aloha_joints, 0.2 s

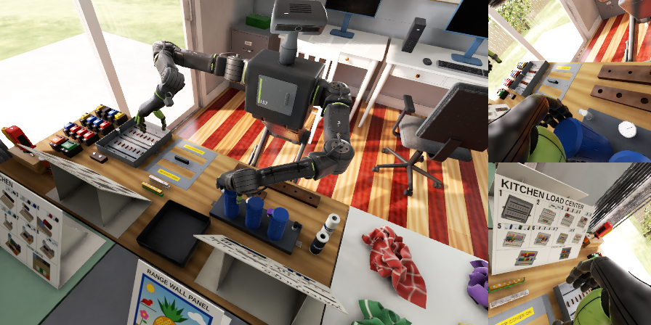R joints 111 72 -100 122 -116 101 -85, 431 -376 270, -1 -1 -100, 64 -77 0, 58, tips 15 11 124, 21 83 125, 4 84 125, -12 84 122, -27 86 109. L joints 86 18 -89 66 123 -80 -81, 487 16 167, -1 0 -100, 57 82 -1, 67, tips 15 -6 125, 21 -87 125, 4 -87 125, -13 -88 122, -27 -89 109. Torso joints 361. Base. Camera 965 262 891, -63 -28 -72, -45 89 5
[1.494, 0.314, -1.560, 1.148, 2.151, -1.401, -1.412, 0.69, 0.015, -0.006, 0.125, 0.021, -0.087, 0.125, 0.004, -0.087, 0.125, -0.013, -0.088, 0.122, -0.027, -0.089, 0.109, 1.932, 1.253, -1.743, 2.135, -2.033, 1.761, -1.475, 0.60, 0.015, 0.011, 0.124, 0.021, 0.083, 0.125, 0.004, 0.084, 0.125, -0.012, 0.084, 0.122, -0.027, 0.086, 0.109, 0.361, 0.000, 0.000, 0.000]

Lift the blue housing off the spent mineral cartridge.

[1.507, 0.101, -1.577, 0.836, 2.136, -1.755, -1.915, 0.70, 0.015, -0.006, 0.125, 0.021, -0.088, 0.125, 0.004, -0.087, 0.125, -0.013, -0.088, 0.122, -0.027, -0.089, 0.109, 1.932, 1.254, -1.743, 2.137, -2.033, 1.760, -1.474, 0.61, 0.015, 0.010, 0.124, 0.021, 0.084, 0.126, 0.004, 0.084, 0.125, -0.012, 0.084, 0.122, -0.027, 0.086, 0.109, 0.362, 0.000, 0.000, 0.000]
